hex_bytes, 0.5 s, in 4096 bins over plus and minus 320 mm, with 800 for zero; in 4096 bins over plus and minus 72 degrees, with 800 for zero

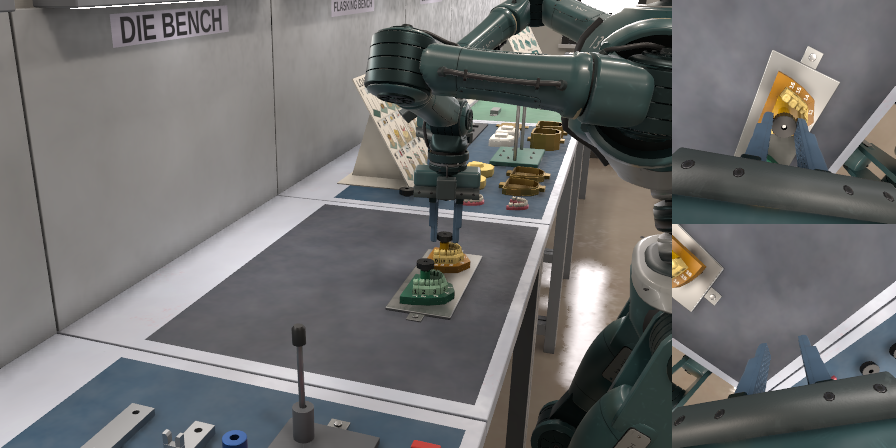R 210 379 1391, 0 100 0, -61 0 79, 36. L 189 432 1186, 0 100 1, 98 0 -18, 27. Base. Camera 1355, 0 33 95, 100 1 0

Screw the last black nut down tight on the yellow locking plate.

800800800800800800AC77FF7FE8018048031E19EA800800800
